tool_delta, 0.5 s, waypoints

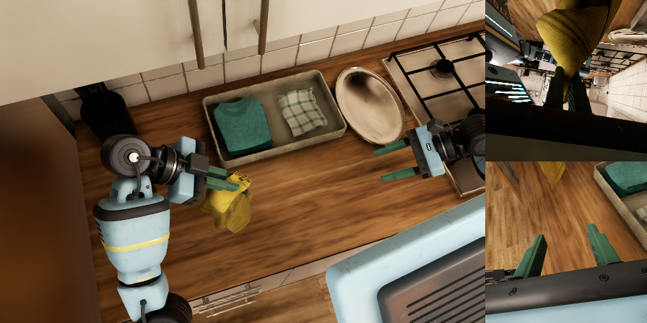R 342 824 375, -84 53 -10, -11 1 99, 57. L -18 674 269, 81 58 1, -2 1 100, 8. Base. Camera 1944, 0 91 42, 100 -1 0

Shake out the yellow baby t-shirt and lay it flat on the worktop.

R509495499500510500500 L427502505500481501497
